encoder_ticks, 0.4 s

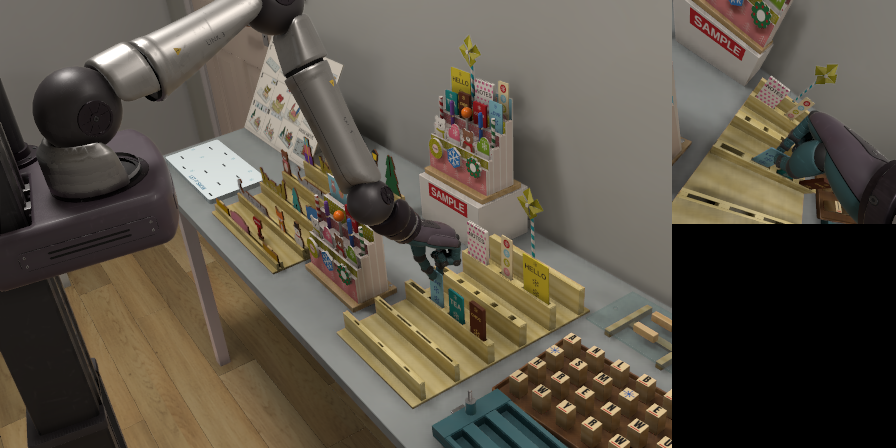R joints -20 81 -28 96 -24 -40 45, 577 -6 113, 6 1 -100, 99 9 6, 0, tips 15 38 124, 17 53 126, 7 44 74, -10 40 66, -21 39 59. Torso joints 960. Base. Camera 81 -1037 917, 25 82 -51, 92 -36 -13
1822,2973,1725,3140,1774,1594,2561,0,15,38,124,17,53,126,7,44,74,-10,40,66,-21,39,59,960,0,0,2048

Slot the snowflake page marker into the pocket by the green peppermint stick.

1820,2938,1722,3165,1756,1599,2564,0,16,44,123,18,45,124,7,44,72,-10,40,64,-21,39,57,960,0,0,2048
